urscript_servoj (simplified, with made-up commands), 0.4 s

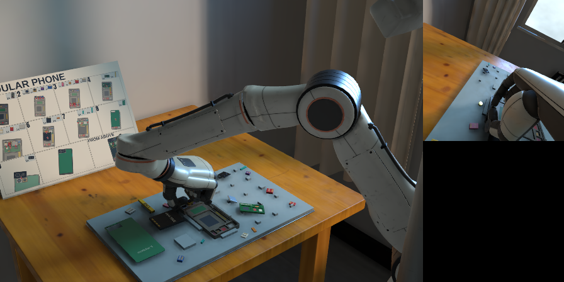R joints -48 29 89 -74 105 111, 553 289 771, 23 -9 -97, 17 -98 13, 0, tips 24 52 154, 26 80 157, 9 64 89, -15 60 80, -31 59 72. Torso joints 284. Camera -494 671 1511, 82 -35 -45, -39 -92 0
servoj([-0.8426, 0.5118, 1.5543, -1.2868, 1.8256, 1.9394])
rq_move(255)
set_thumb([0.024, 0.052, 0.154])
set_index([0.026, 0.080, 0.157])
set_middle([0.009, 0.064, 0.089])
set_ring([-0.015, 0.060, 0.080])
set_little([-0.031, 0.059, 0.072])
set_torso([0.284])

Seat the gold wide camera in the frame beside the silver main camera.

servoj([-0.8475, 0.5116, 1.5603, -1.2794, 1.8224, 1.9456])
set_thumb([0.025, 0.057, 0.152])
set_index([0.027, 0.075, 0.154])
set_middle([0.009, 0.063, 0.089])
set_ring([-0.015, 0.061, 0.079])
set_little([-0.030, 0.059, 0.073])
